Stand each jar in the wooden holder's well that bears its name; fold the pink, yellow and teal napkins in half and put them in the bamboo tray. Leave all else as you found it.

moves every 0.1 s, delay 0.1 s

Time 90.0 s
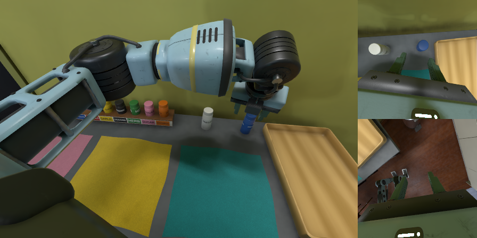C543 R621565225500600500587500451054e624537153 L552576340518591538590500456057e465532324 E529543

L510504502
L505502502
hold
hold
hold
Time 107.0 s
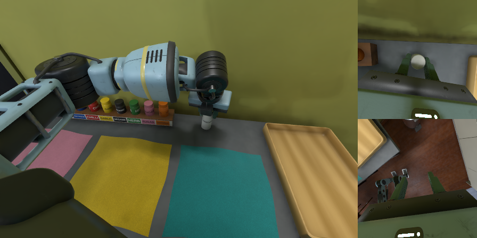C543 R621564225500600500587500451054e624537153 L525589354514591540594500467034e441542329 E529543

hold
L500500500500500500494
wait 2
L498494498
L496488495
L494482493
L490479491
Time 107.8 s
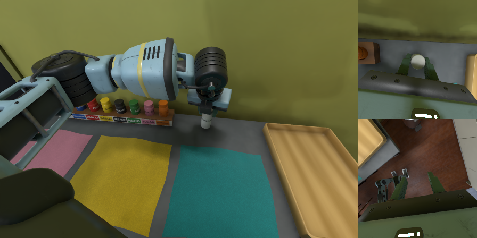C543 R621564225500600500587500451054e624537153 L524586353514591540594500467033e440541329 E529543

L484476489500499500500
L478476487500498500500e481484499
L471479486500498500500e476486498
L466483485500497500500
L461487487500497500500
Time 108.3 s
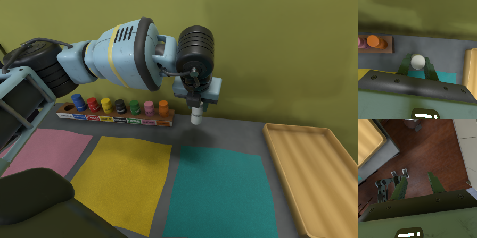C543 R621565225500600500587500451054e624537153 L512575346513590541595500469033e431535329 E529543

L458489489500497501500
L457492493500497501500
L457494497500497500500
L456497501500497500500
L455499504499497500500
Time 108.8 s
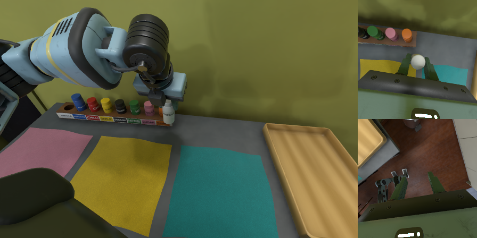C543 R621565225500600500587500451054e624537153 L490570342511590542597500475033e411534325 E529543

L455499506499497500500
L455499506
L455500506500498501500
L455500507500497501500
L455500507500497500500
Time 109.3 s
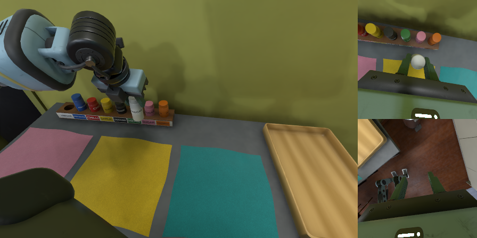C543 R621565225500600500587500451054e624537153 L466569345509591541598500479033e389536314 E529543

L456499507500497500500
L455499506500497500500
L455500506500498500500
L455500506500498500500
L456499507500497500500
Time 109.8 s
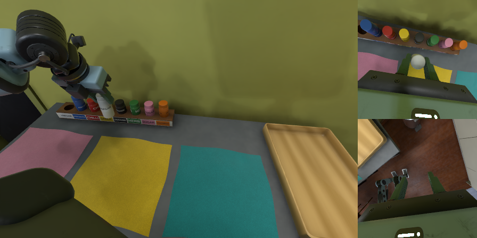C543 R621565225500600500587500451054e624537153 L441569349507591542599500484033e371537297 E529543

L456499508500497500500e480504470
L456500508500498500500e483506473
L456500509
L457499511500499500500
L458500513
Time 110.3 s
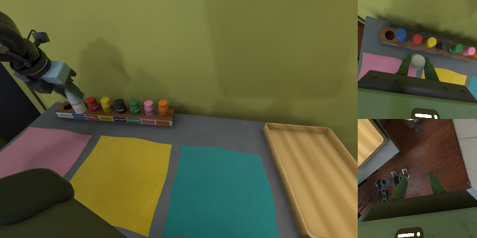C543 R621564225500600500587500451054e624537153 L418569353506591542599499487033e361538281 E529543

L458500516500499500500
L459500517
L461500518e497504494
L471501521
L483503524
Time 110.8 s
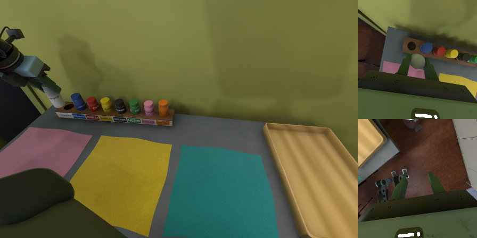C543 R621564225500600500587500451054e624537153 L396569362505591542599499488033e358539274 E529543

L494507525
L501510523
L503512516
L502513509
L501512503
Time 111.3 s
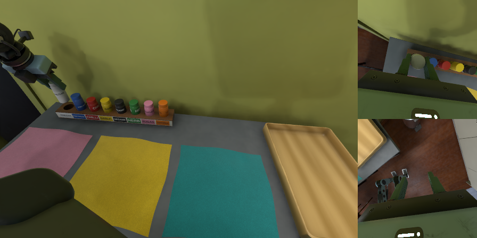C543 R621564225500600500587500451054e624537153 L394574373505591542599500488033e361538281 E529543

L500509501
L500505500
L500502500
hold
hold
hold
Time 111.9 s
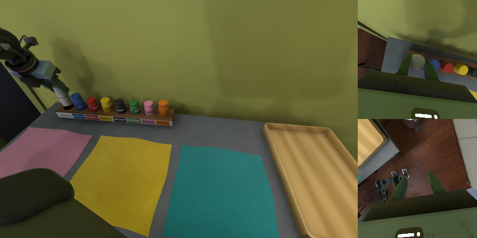C543 R621564225500600500587500451054e624537153 L394577374505591542599500488033e361538281 E529543

L500500499
L500501498
L500503498
L500504498
L500505499
L500505500
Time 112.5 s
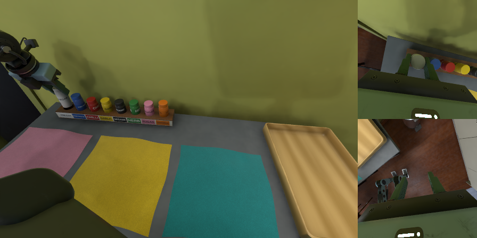C543 R621564225500600500587500451054e624537153 L394579373505591542599500488033e361538280 E529543

L500505501
L500505500
L500505500
L500505500
L500505500
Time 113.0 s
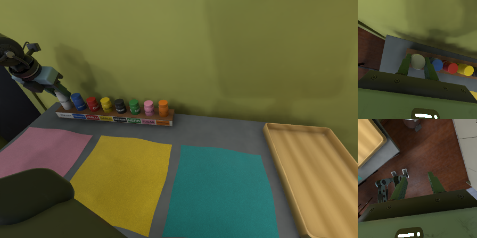C543 R621564225500600500587500451054e624537153 L394582373505591542599500488033e360538280 E529543

L500505500
L500505500
L500505500
L500505500
L500505500
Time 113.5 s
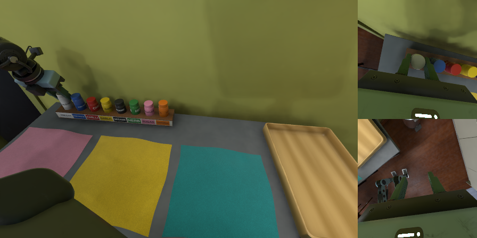C543 R621564225500600500587500451054e624537153 L394585373505591542599500488033e360538280 E529543

L500505500
L500505500
L500504500
L500500500
hold
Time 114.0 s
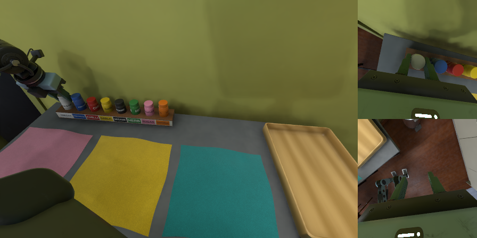C543 R621564225500600500587500451054e624537153 L394586373505590542599500488033e360538280 E529543

hold
hold
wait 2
L500500500500500500510
L500500500500500500504
hold
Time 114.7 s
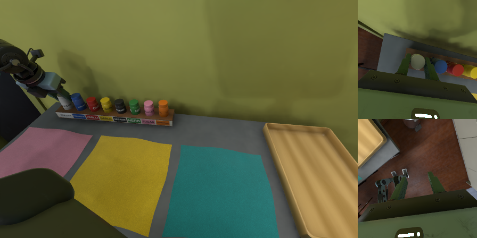C543 R621564225500600500587500451054e624537153 L394586373505591542599500488041e360538280 E529543

hold
hold
hold
L500495498
L499489495
L499483493
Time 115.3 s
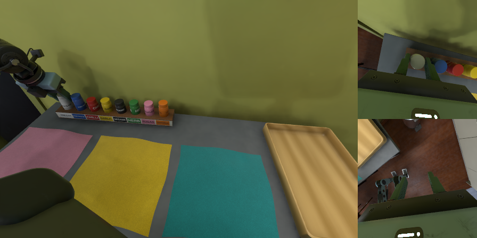C543 R621564225500600500587500451054e624537153 L394585373505591542599500488037e360538279 E529543

L499479490500500500503
L499474487
L498473482
L497479474497501500500
L496489465494501501500
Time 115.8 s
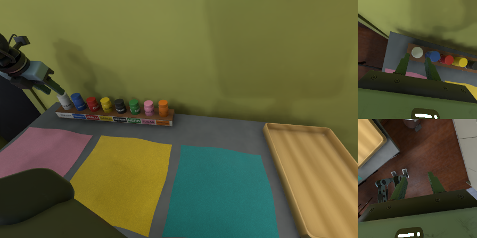C543 R621564225500600500587500451054e624537153 L393573366505590542599500488040e358538275 E529543

L495498460493501501500e493502477
L496502457492501501503e493504475
L496504456491501501500e494503475
L495504455491502502505e495501474
L495504455491502501500e496500473
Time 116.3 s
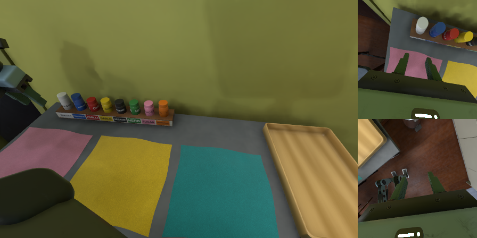C543 R621564225500600500587500451054e624537153 L391571345504595531599500487043e355539263 E529543

L496503455491501501500e497501474
L496503456491501501500
L496504457491502501500
L496504460491502501500
L496503463492501501503e500500475
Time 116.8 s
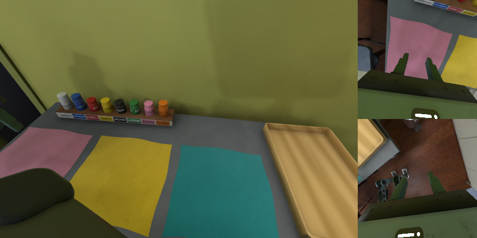C543 R621564225500600500587500451054e624537153 L388573322502599515599500484045e353539247 E529543

L497502467493500501500
L497502471494501501500
L498502477495501501500e501494481
L498501481496500501500
L498501485497500500500
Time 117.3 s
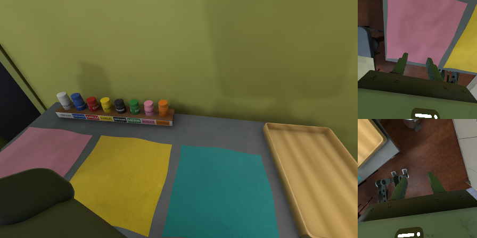C543 R621564225500600500587500451054e624537153 L387574305500600504598500482048e354537236 E529543

L498501489498501500500
L499500494
hold
hold
hold
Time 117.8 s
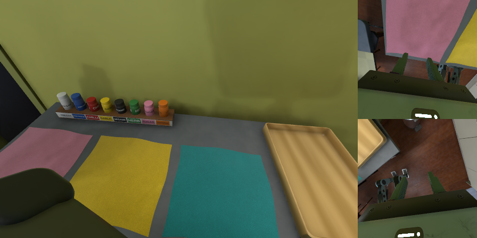C543 R621564225500600500587500451054e624537153 L386574300500600501598500481048e354536232 E529543

L501500500
L502500501 B500501501
L504500502 B500501502
L504501502 B500502504
L506500502500501500500 B500502505
L507500502 B500503506
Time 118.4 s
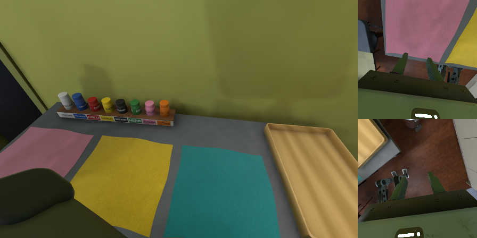C543 R621564225500600500587500451054e624537153 L387575300500600501598500481048e354536233 E529543

L509500503500502500500 B499504507
L510500504 B499505508
L511500504500502500500 B499505510
L513500504500502500500 B500505511
L515500505500503500500 B500506512
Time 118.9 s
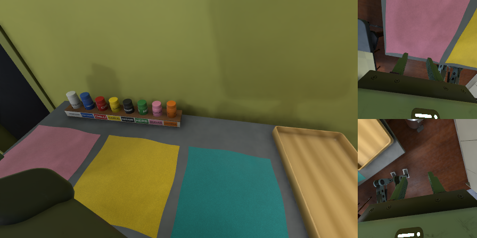C543 R621564225500600500587500451054e624537153 L392575302500600501598500478048e354535238 E529543

L516500506500503500500 B500507513
L516500506500503500500 B499507514
L518500505500503500500e500502521 B499508515
L520500505500503500500 B499508515
L521500506500503500500 B499509516
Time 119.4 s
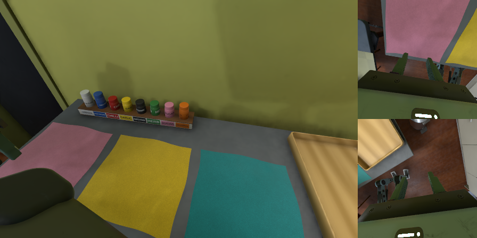C543 R621564225500600500587500451054e624537153 L401574305500600500596500473048e353535247 E529543

L521500506500503500500 B499509518
L523500505500504500500 B499510519
L524500505500504499500 B499510520
L525500506500504499500 B499510520
L526500506500504500500 B499511521
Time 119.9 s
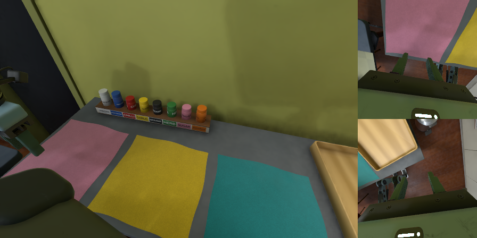C543 R621564225500600500587500451054e624537153 L413574308500600501594500467048e354534260 E529543

L527500505500504500500 B499511521
L528501504500505500500 B499512522
L529500504500505500500 B499512523
L530500504500505500500 B498512524
L530500504500505500500 B498512524
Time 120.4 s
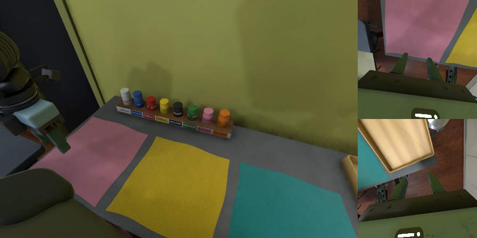C543 R621564225500600500587500451054e624537153 L428575310500600500591500459048e360535279 E529543

L530500502500505500500 B499513524
L532500502500505500500 B499513524
L532500503500505500500 B499513525
L532500501500505500500 B498513525
L531500500500505499500e527501529 B498513525
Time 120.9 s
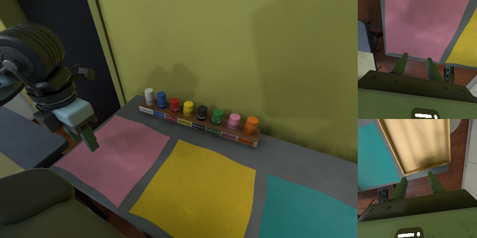C543 R621564225500600500587500451054e624537153 L445575312500600500587500451048e372538298 E529543

L532500500500505499500 B498513525
L533499500500505500500 B499513526
L533500499500505500500 B499513525
L532500498500505500500 B499513525
L531500497500505500500 B499513525
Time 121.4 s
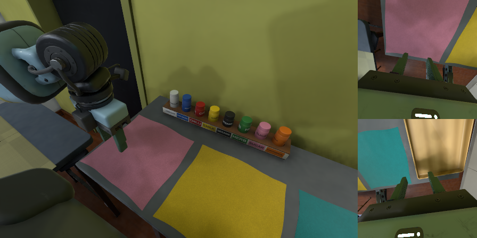C543 R621564225500600500587500451054e624537153 L463575311500600500582500443048e388539314 E529543

L532500496500505500500 B498513525
L532500496500505500500 B498513524
L531500495500505499500 B499513525
L530500496500505499500e531499512 B499512524
L529500496500505500500e533496510 B499512523
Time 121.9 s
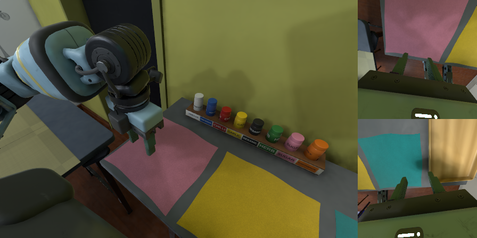C543 R621564225500600500587500451054e624537153 L480575309500600500576500435048e407541324 E529543

L529499494500504500500 B498512523
L528499493500504499500 B498512523
L527501493500504500500 B499511522
L526500494500504500500 B499511521
L527500494500504500500 B499511521
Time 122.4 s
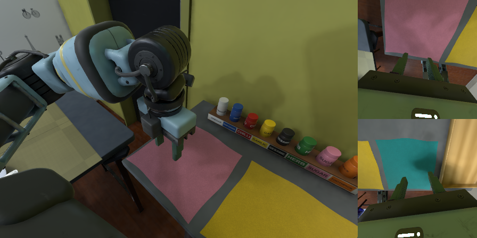C543 R621564225500600500587500451054e624537153 L495575306500600500571500429048e425540328 E529543

L525500493500504500500 B499510520
L522500493500504499500 B499510519
L523500493500504499500 B499510518
L521500493500504500500 B499509517
L520500493500504500500 B499508516
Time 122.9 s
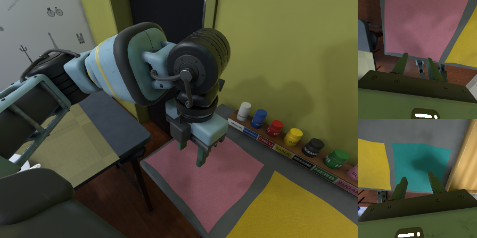C543 R621564225500600500587500451054e624537153 L508575303500600500565500424048e439540329 E529543

L519500493500503500500 B499508516
L517500493500503500500 B499508515
L515500494 B500507514
L514500495500502500500 B500506512
L514500495500502500500 B500506511
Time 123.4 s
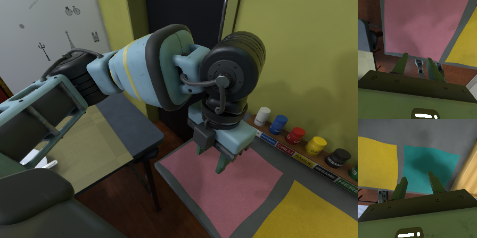C543 R621564225500600500587500451054e624537153 L518575299500600500561500421048e450540328 E529543

L513500495500502500500e511495498 B499505510
L510500495500502499500e509495498 B499505509
L509500495e509498498 B499504508
L508500497500502500500 B500503507
L506500498 B500503505
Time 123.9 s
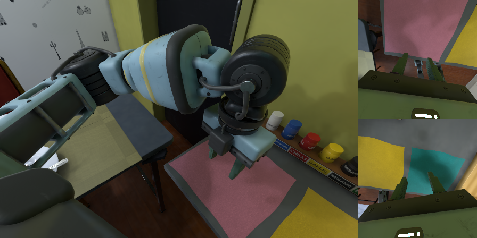C543 R621564225500600500587500451054e624537153 L524575296501600500558500419048e456538327 E529543

L505500498 B500502504
L503500498 B500502503
L502500499
hold
hold
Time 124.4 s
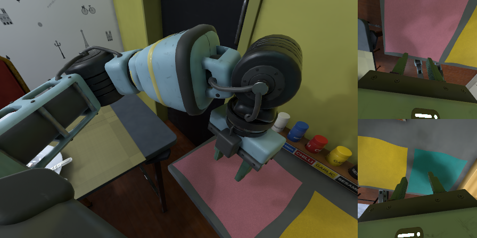C543 R621564225500600500587500451054e624537153 L526574296500600500557500418048e458538326 E529543

hold
R497500505500501500500
R493501511 Le499494500
R490502518500502500500 L500501500e498489500
R487502523500503500500 L499501500e497488500
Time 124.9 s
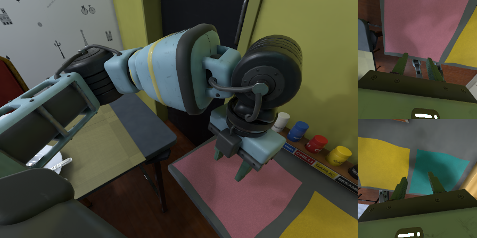C543 R619565228500600500587500450054e625537156 L526575296500600500557500418048e458537326 E529543

R484503528500504500500 L499501500e498492500
R481503533500505500500 L499502500e498494500
R479503537500505500500 L499502500e498495500
R478503539500505500500e505502544 L499501500e497498501
R477504539500505500500e503494541 L499502500
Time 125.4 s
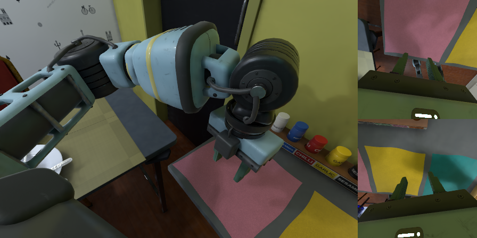C543 R610566245500600500582500443054e630541174 L526576296500600500557500418048e457533326 E529543

R477503538501506500497e500489539 L499502500
R478503538501506500497e498490538 L499501500
R478503539501505500500e495486540 L499501500
R478504539500505500500e493490541 L498502500
R477504539500505500500e491494541 L498502500
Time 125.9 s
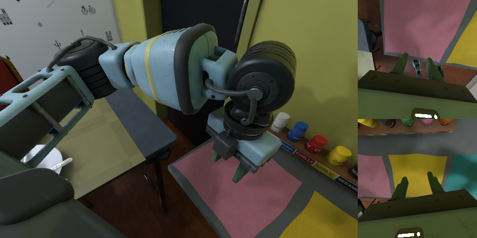C543 R598568266500600500576500435051e629536197 L525576296500600500557500418048e456533326 E529543

R477504539501505500500e488498542 L499502500
R478503539501506500500 L499502500
R478503538500506500500 L499502500
R477504538500505500500 L499502500
R477505538501505500500 L499503500
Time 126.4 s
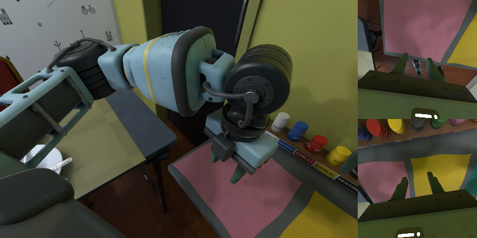C543 R586569287500600499569499428051e623534219 L524577295500600500557500418048e455534327 E529543

R476507537501505500500 L499504500
R476508536501505500500 L499505500
R475510533500504500500 L498506499
R475512531500504500500 L498507499
R477512528501504500500 L498507499
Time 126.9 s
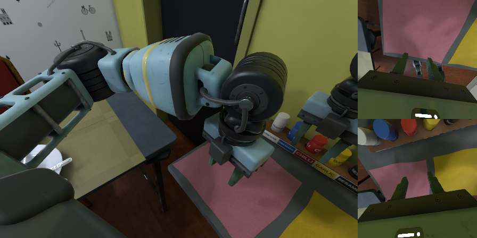C543 R573574306500600499562499422051e611535238 L524580295500600500557500418048e455535327 E529543

R479511524501503500500 L499507500
R482510520500502500500 L499506500
R484509517500502500500 L499505500
R487508514501502500500 L499504500
R491506511501502500500 L500503499
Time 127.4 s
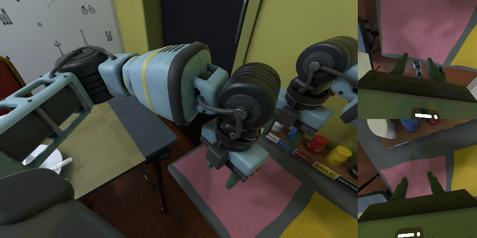C543 R563579318500600500558500419051e599537250 L523583295500600500557500418048e454537327 E529543

R494504508 L500503499
R496502504
R498500501
hold
hold
hold
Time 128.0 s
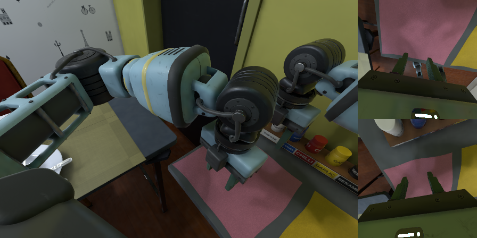C543 R560581320500600500557500418051e595537252 L523584295500600500557500418048e454538327 E529543

E498500
E482503
E453509
E421514
E400518
E400518
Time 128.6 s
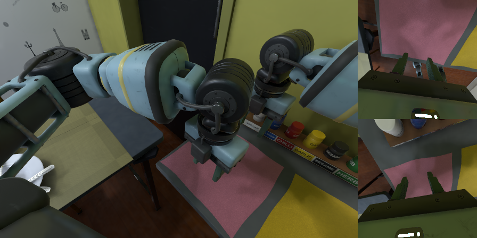C545 R545580329500600500569500428051e591537267 L512584298500600500569500428048e439537319 E520545

E420515
hold
hold
hold
hold
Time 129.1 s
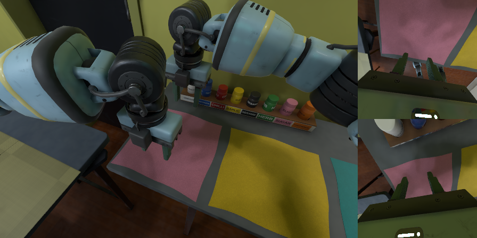C549 R505578340500600500591500459051e570535300 L486582299500600500591500459048e410536291 E498549

hold
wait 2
R500505499 L500504500
R499511498 L499509500
R499516497 L499514500500500501500
R499520496 L500517499
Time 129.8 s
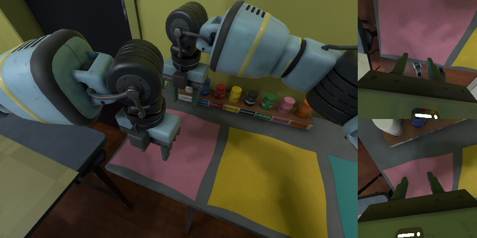C549 R504581340500600500591500459051e569536301 L485584299500600500591500460048e409537291 E497549

R499523496500501500500 L500519499
R499523496 L499520499501501500500
R499521496 L499518500
R499518497 L500515500
R499514497 L500512500
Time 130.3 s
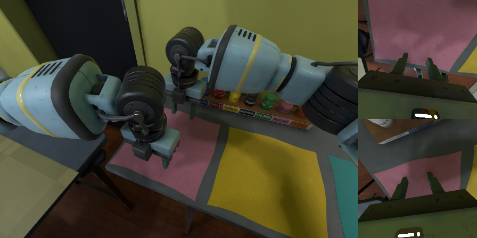C549 R503592338500600500591500459051e571542300 L485594299499600501591501459048e409542290 E497549

R499510498 L499509500
hold
R500502500 L500501500
hold
hold
hold
